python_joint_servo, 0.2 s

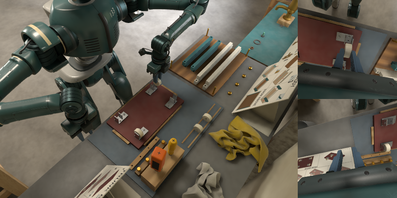R joints 94 77 -87 130 -86 95 -128, 335 -303 199, 0 -1 -100, -2 100 -1, 28. L joints 89 44 -99 132 83 -83 89, 314 132 122, 0 -1 -100, -1 100 -1, 19. Torso joints 400. Base. Camera 754 -457 963, -37 45 -81, 75 66 2
right.servo_j([1.637, 1.349, -1.522, 2.265, -1.494, 1.654, -2.240])
right.gripper.move(0.028)
left.servo_j([1.548, 0.769, -1.725, 2.305, 1.444, -1.448, 1.558])
left.gripper.move(0.019)
torso.move(0.400)
base.move(0.000, 0.000, 0.000)

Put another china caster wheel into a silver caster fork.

right.servo_j([1.638, 1.350, -1.522, 2.266, -1.494, 1.654, -2.239])
left.servo_j([1.542, 0.767, -1.730, 2.327, 1.438, -1.454, 1.584])
left.gripper.move(0.015)
